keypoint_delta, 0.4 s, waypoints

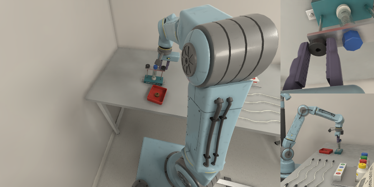R 120 364 472, 0 100 -1, -98 0 22, 24. Camera 489, 0 79 61, 100 0 0

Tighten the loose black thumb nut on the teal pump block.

R508500509470500479525500524
